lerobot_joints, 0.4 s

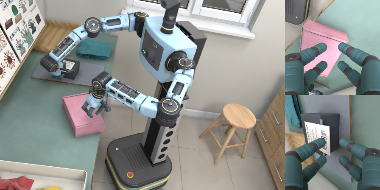R joints 87 12 -131 43 100 -100 -26, 510 -308 917, -42 -57 -71, 41 58 -71, 22, tips 19 -19 131, 19 19 131, -19 19 131, -19 -19 131. L joints 78 49 -81 107 85 -80 -103, 476 144 1002, 7 -20 -98, 94 35 0, 18, tips 19 17 131, 19 -17 131, -19 -17 131, -19 17 131. Torso joints 760. Base. Camera 842 1037 1960, -44 -63 -64, -88 44 18
{"right_j1.pos": 86.6, "right_j2.pos": 11.7, "right_j3.pos": -131.4, "right_j4.pos": 42.7, "right_j5.pos": 100.4, "right_j6.pos": -100.0, "right_j7.pos": -26.4, "right_grip.pos": 19, "right_thumb_x.pos": 18.6, "right_thumb_y.pos": -19.0, "right_thumb_z.pos": 130.6, "right_index_x.pos": 18.6, "right_index_y.pos": 18.9, "right_index_z.pos": 130.8, "right_middle_x.pos": -18.6, "right_middle_y.pos": 19.3, "right_middle_z.pos": 131.1, "right_ring_x.pos": -18.6, "right_ring_y.pos": -18.9, "right_ring_z.pos": 130.9, "left_j1.pos": 78.1, "left_j2.pos": 49.4, "left_j3.pos": -80.9, "left_j4.pos": 107.0, "left_j5.pos": 85.3, "left_j6.pos": -80.4, "left_j7.pos": -103.1, "left_grip.pos": 16, "left_thumb_x.pos": 18.7, "left_thumb_y.pos": 17.0, "left_thumb_z.pos": 131.4, "left_index_x.pos": 18.6, "left_index_y.pos": -17.1, "left_index_z.pos": 131.2, "left_middle_x.pos": -18.6, "left_middle_y.pos": -17.0, "left_middle_z.pos": 130.9, "left_ring_x.pos": -18.6, "left_ring_y.pos": 17.3, "left_ring_z.pos": 131.3, "t1.pos": 759.7, "forward.pos": 0.0, "left.pos": 0.0, "turn_left.pos": 0.0}

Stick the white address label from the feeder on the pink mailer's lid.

{"right_j1.pos": 86.4, "right_j2.pos": 12.6, "right_j3.pos": -131.7, "right_j4.pos": 44.1, "right_j5.pos": 99.9, "right_j6.pos": -99.0, "right_j7.pos": -25.8, "right_grip.pos": 20, "right_thumb_x.pos": 18.6, "right_thumb_y.pos": -20.0, "right_thumb_z.pos": 131.3, "right_index_x.pos": 18.6, "right_index_y.pos": 19.2, "right_index_z.pos": 130.9, "right_middle_x.pos": -18.6, "right_middle_y.pos": 19.1, "right_middle_z.pos": 130.9, "right_ring_x.pos": -18.6, "right_ring_y.pos": -19.0, "right_ring_z.pos": 130.8, "left_j1.pos": 78.1, "left_j2.pos": 49.4, "left_j3.pos": -80.9, "left_j4.pos": 106.9, "left_j5.pos": 85.3, "left_j6.pos": -80.4, "left_j7.pos": -103.2, "left_grip.pos": 16, "left_thumb_x.pos": 18.7, "left_thumb_y.pos": 17.0, "left_thumb_z.pos": 131.3, "left_index_x.pos": 18.6, "left_index_y.pos": -16.8, "left_index_z.pos": 131.1, "left_middle_x.pos": -18.6, "left_middle_y.pos": -16.8, "left_middle_z.pos": 130.9, "left_ring_x.pos": -18.6, "left_ring_y.pos": 17.3, "left_ring_z.pos": 131.2, "t1.pos": 759.6, "forward.pos": 0.0, "left.pos": 0.1, "turn_left.pos": 0.0}
